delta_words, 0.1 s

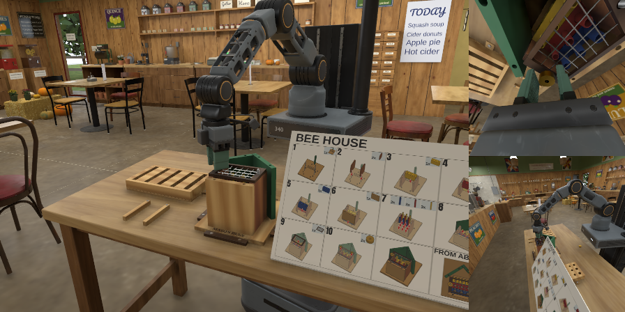R -51 296 804, 0 100 0, 42 0 -91, 33. Base. Camera 468, -1 33 94, 100 3 0

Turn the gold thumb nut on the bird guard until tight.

R right 0 ccw 12 close 15 B500500500
